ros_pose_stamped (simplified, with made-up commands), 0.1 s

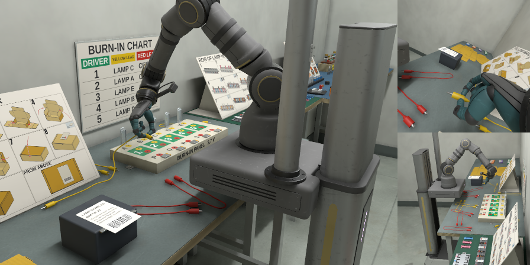R 379 104 124, -37 8 -92, 12 99 4, 2, tips 16 28 90, 17 47 91, 5 37 53. Base. Camera -308 905 499, 51 -80 -32, -84 -54 2
pose: {position: {x: 0.3792, y: 0.1037, z: 0.1237}, orientation: {x: -0.055, y: -0.979, z: -0.030, w: 0.192}}
gripper: {position: 0.0015}
thumb: {thumb_x: 0.0156, thumb_y: 0.0281, thumb_z: 0.0901}
index: {index_x: 0.0168, index_y: 0.0470, index_z: 0.0914}
middle: {middle_x: 0.0051, middle_y: 0.0375, middle_z: 0.0530}
base: {forward: 0.0000, left: 0.0000, turn_left: 0.000}

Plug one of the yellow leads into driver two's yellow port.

pose: {position: {x: 0.3713, y: 0.0557, z: 0.1386}, orientation: {x: -0.076, y: -0.992, z: -0.029, w: 0.095}}
gripper: {position: 0.0000}
thumb: {thumb_x: 0.0167, thumb_y: 0.0400, thumb_z: 0.0840}
index: {index_x: 0.0176, index_y: 0.0360, index_z: 0.0852}
base: {forward: 0.0002, left: 0.0001, turn_left: 0.000}
